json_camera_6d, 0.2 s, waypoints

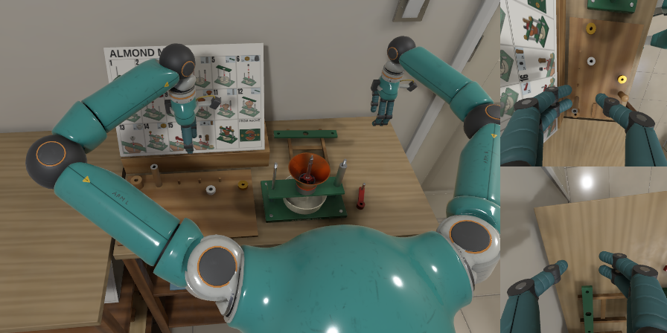R 401 -164 1178, -2 64 77, 3 77 -64, 46, tips 0 -32 146, 12 31 147, -12 30 147. L -153 -65 935, -2 63 78, 13 77 -62, 34, tips 0 26 146, 12 -25 147, -12 -25 147. Base. Camera 890, 2 -64 -77
{"right": {"position": [0.401, -0.164, 1.178], "rotation": [0.999, -0.006, 0.037, 0.028, 0.767, -0.640], "gripper": 0.046, "thumb": [0.000, -0.032, 0.146], "index": [0.012, 0.031, 0.147], "middle": [-0.012, 0.030, 0.147]}, "left": {"position": [-0.153, -0.065, 0.935], "rotation": [0.992, -0.085, 0.097, 0.127, 0.771, -0.624], "gripper": 0.034, "thumb": [0.000, 0.026, 0.146], "index": [0.012, -0.025, 0.147], "middle": [-0.012, -0.025, 0.147]}, "base": [0.000, 0.000, 0.000]}

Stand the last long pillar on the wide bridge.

{"right": {"position": [0.401, -0.164, 1.177], "rotation": [0.999, -0.006, 0.037, 0.028, 0.768, -0.640], "gripper": 0.046, "thumb": [0.000, -0.033, 0.145], "index": [0.012, 0.031, 0.147], "middle": [-0.012, 0.031, 0.147]}, "left": {"position": [-0.203, -0.057, 0.950], "rotation": [0.981, -0.134, 0.137, 0.190, 0.764, -0.616], "gripper": 0.034, "thumb": [0.000, 0.026, 0.146], "index": [0.012, -0.026, 0.147], "middle": [-0.012, -0.025, 0.147]}, "base": [0.000, 0.000, 0.000]}
